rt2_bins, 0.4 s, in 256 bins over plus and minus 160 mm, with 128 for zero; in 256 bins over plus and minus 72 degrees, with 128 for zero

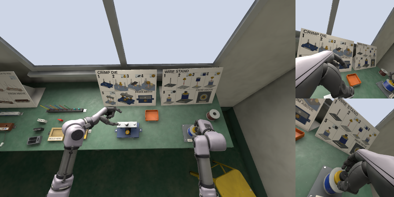R 403 -315 117, 0 -1 -100, 98 -19 0, 35, tips 15 22 125, 23 71 125, 5 72 125, -11 40 64, -27 38 57. L 441 172 232, -7 -82 -57, -100 9 0, 37, tips 15 -11 125, 24 -81 126, 5 -44 74, -11 -40 66, -27 -38 59. Base. Head 0 62. Camera 224 0 872, 47 0 -88, 0 -100 0

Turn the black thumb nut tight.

0 125 127 128 128 128 214 161 128 128 128 128 128 128 128 128 128 128 128 129 128 128 129 128 128 128 128 128 128 158 128 128 128 128 128 128 128 128 128 128 128 128 128 128 128 128 128 128 128 128
